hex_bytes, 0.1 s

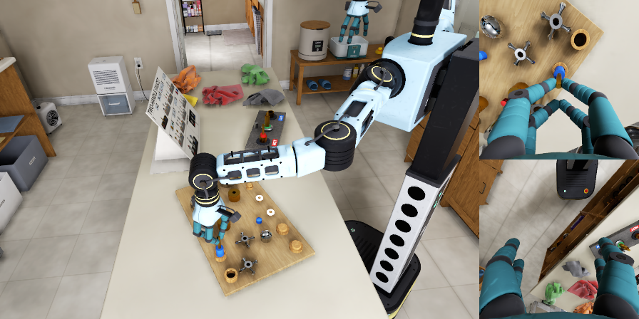R 450 398 1336, 0 100 0, -70 0 -71, 112, tips 19 -66 131, 19 66 131, -19 66 131, -19 -66 131. L -97 676 556, 0 100 0, -53 0 -85, 4, tips 19 9 131, 19 -11 131, -19 -6 130, -19 6 130. Base. Camera 767, -2 61 80, 100 4 0

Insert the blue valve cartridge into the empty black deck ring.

8008008008008008000008008008008008008008008008008008008008017FB751800800800FFF800800800800800800800800800800800800800800800
